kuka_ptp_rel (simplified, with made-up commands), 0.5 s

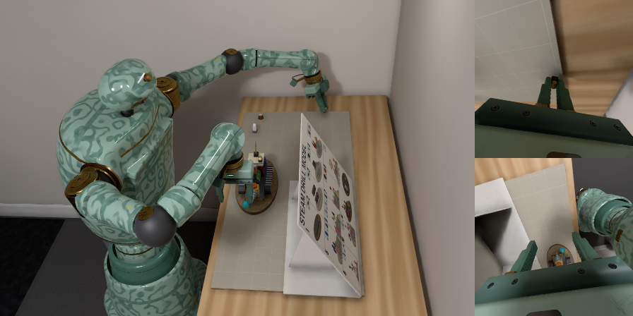R joints 119 30 -86 107 -114 120 -62, 454 -97 208, 0 0 -100, -98 -18 0, 70. L joints 97 67 -94 49 128 -77 -13, 578 616 38, 33 -9 -94, 24 97 0, 12. Torso joints 232. Base. Camera 835 -980 1152, -29 71 -64, 95 30 -10

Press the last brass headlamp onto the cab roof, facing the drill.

R: PTP_REL {A1 -0.02, A2 -0.08, A3 -0.05, A4 -0.14, A5 -0.01, A6 -0.01, A7 -0.06}
L: PTP_REL {A1 5.92, A2 11.09, A3 2.55, A4 32.38, A5 -3.79, A6 -7.47, A7 12.17}
L: GRIP(0.0)
